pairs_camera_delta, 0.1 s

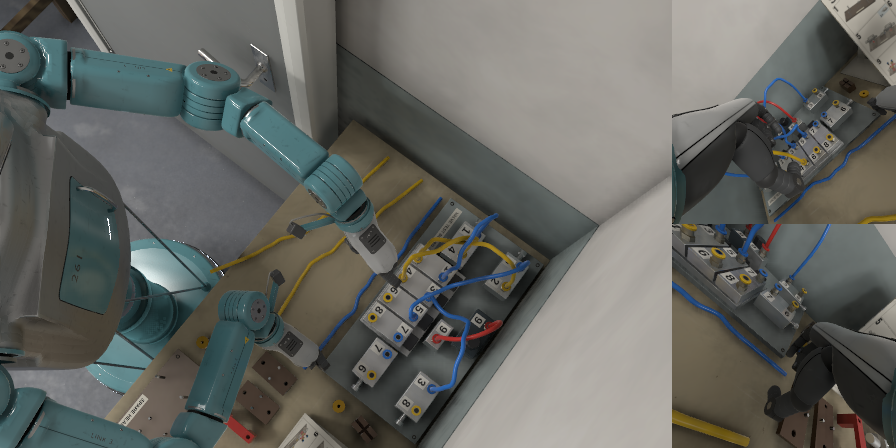R -65 249 1354, 1 26 97, 78 60 -17, 35, tips 15 13 111, 15 81 112, 6 44 74. L 63 70 1200, 1 26 97, -72 -67 19, 35, tips 15 -12 111, 15 -81 112, 6 -44 74. Base. Camera 1406, -1 -26 -97

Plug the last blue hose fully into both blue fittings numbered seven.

R: position x=+3 y=-6 z=+15 grip=-1 thumb thumb_x=+0 thumb_y=+0 thumb_z=+0 index index_x=+0 index_y=+0 index_z=+0 middle middle_x=+1 middle_y=+0 middle_z=+0 | L: position x=+0 y=+0 z=+0 grip=-1 thumb thumb_x=+0 thumb_y=+0 thumb_z=+0 index index_x=+0 index_y=+0 index_z=+0 middle middle_x=+0 middle_y=+0 middle_z=+0 | base forward=+0 left=+0 turn_left=+0.0
